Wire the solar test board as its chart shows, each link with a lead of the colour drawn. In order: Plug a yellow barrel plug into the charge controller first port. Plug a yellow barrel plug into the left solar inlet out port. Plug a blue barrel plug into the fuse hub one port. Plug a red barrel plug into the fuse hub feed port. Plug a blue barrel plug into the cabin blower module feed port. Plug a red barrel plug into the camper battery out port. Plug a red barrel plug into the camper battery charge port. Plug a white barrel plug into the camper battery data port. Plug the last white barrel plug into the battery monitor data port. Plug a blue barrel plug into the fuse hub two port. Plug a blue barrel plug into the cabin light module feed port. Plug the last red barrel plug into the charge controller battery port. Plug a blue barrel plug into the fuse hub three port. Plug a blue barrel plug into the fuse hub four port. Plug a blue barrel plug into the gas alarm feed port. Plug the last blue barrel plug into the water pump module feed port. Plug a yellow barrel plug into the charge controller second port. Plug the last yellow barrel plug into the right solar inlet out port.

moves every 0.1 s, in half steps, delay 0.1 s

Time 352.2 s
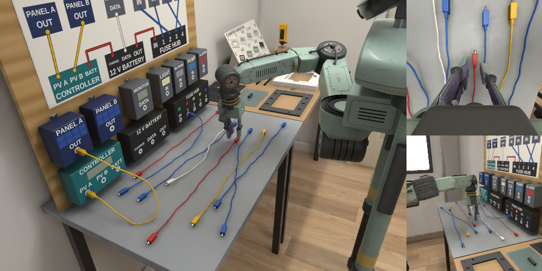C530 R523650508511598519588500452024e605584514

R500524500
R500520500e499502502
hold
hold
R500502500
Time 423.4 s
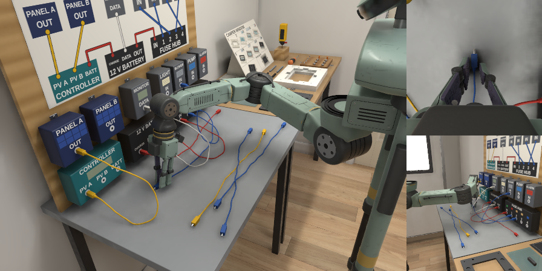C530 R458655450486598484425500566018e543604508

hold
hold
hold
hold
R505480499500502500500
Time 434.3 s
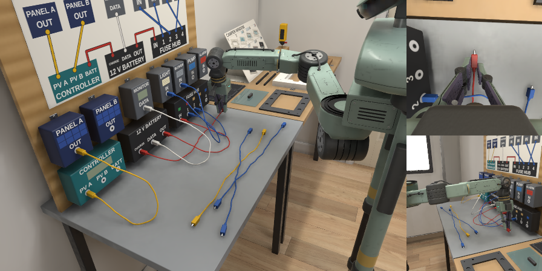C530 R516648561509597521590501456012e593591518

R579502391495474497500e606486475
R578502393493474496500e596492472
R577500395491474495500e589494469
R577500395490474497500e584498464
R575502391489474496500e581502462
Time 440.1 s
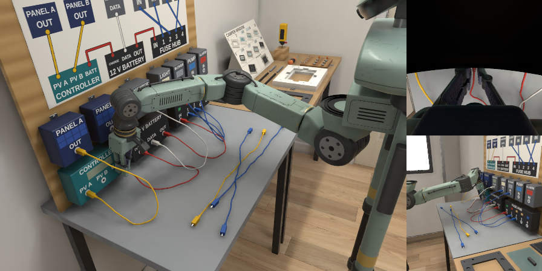C530 R429644453478597512549500587012e522594489

hold
hold
R503498499
R515490490
R529478483e512480507
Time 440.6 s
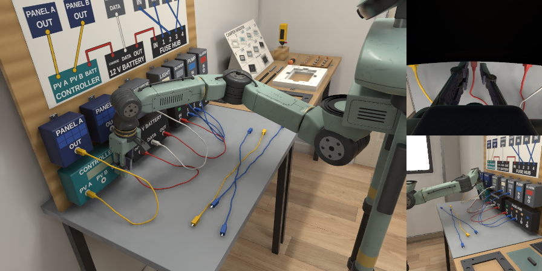C530 R430644453478597513550500587024e522594489

R547470477500502500500e521472512
R564466475501506498500e527468517
R590476479499516497500e539474528
R613486484498526499500e552476538
R627494488498532499500e558476540
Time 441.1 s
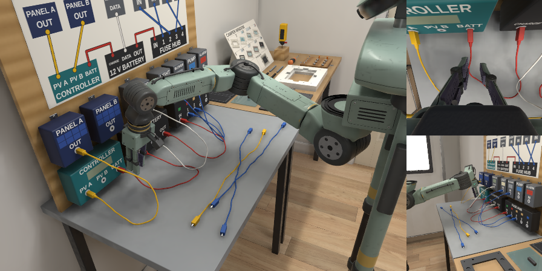C530 R445637447479597514555500584024e529587494

R636498491499536497500e562474537
R635502497498538496500e564476534
R634502506498538496500
R632502528499540497500
R626502550499540497500
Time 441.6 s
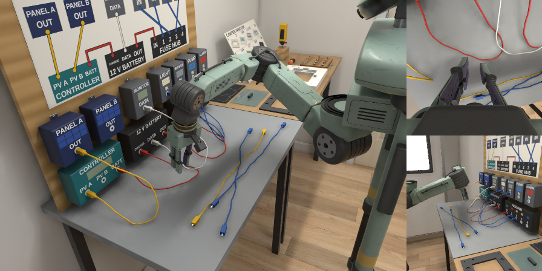C530 R480636446484597519578501562024e547581504

R613504575498540496500e616502544
R604504591498538496500e630510541
R598504597498536496500e636516530
R595504594499536497500
R596504597499538497500
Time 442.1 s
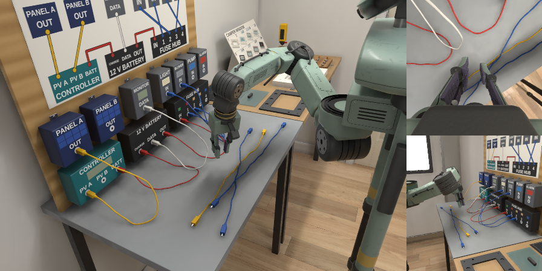C530 R510637465492597522595501531024e580583515

R596504597499538497500
R597504598499538497500e652500472
R597502596501536498500e649488454
R598502597501536498500e635508451
R597504598498536499500e623504439
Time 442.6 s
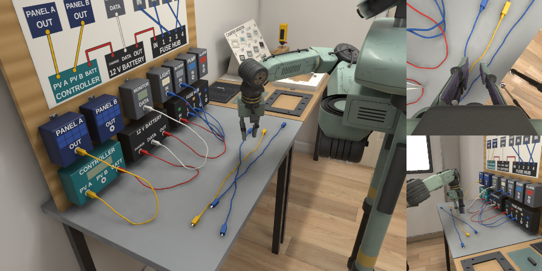C530 R536638491500597523600501497024e620586511

R596504600498538499500e610490431
R594502596501536498500e586500439
R593502601501536498500e570514449
R588504602500536500500e553518459
R570514593500532500500e531516476
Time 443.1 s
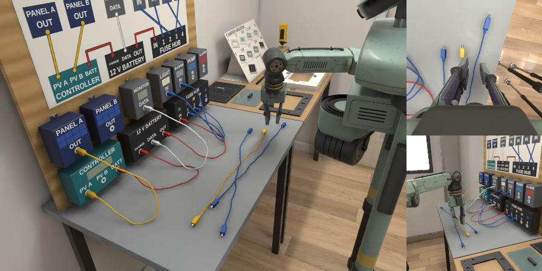C530 R562639517508598520593500464024e647589495

R552526580503528499500
R527534544503516499500
R508534514501506498500
R499522502
hold
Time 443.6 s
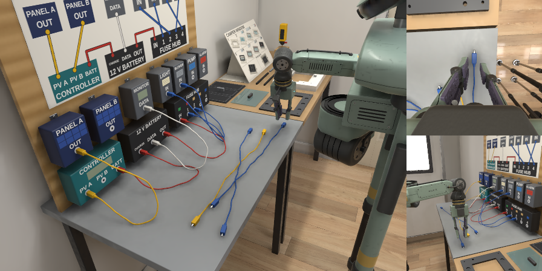C530 R574645533511598518584500446024e652594492

hold
hold
R499512502
R501526503502502501500
R501532503
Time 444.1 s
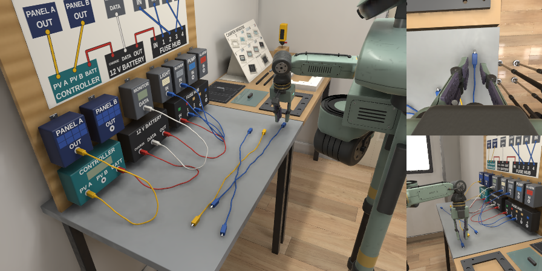C530 R574649534512598518584500446024e652595492

R500530500
R498526499e499506502
R500520500
hold
R500502500
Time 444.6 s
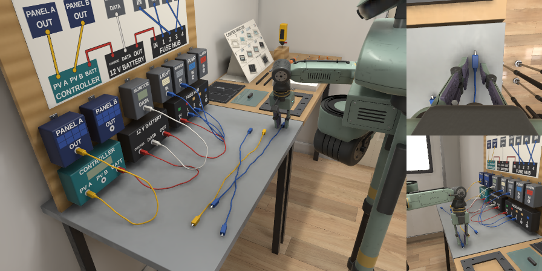C530 R574655534512598519584500445024e652598493

R500502500500500500476
hold
hold
hold
hold
